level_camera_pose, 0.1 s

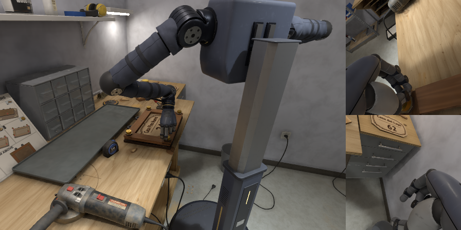R 472 338 1339, 0 100 0, -60 0 80, 18, tips 15 24 125, 15 69 126, 6 44 74, -9 40 66, -21 39 60. L -23 516 796, 0 100 -1, -1 1 100, 0, tips 19 -48 120, 23 -56 124, 5 -57 124, -10 -43 56, -22 -42 51. Base. Camera 586, 2 45 90, 100 -4 0
R618584585500600500440500580018t500500500i500500500m500500500r500500500l500500500 L494629449500600499499501600000t500500500i500500500m500500500r500500500l500500500 B500500500

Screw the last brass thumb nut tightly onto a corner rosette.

R618585585500600500440500580018i500499500l500500499 L495629450500600499498501600000t499497498i500504498m501503497r500500502
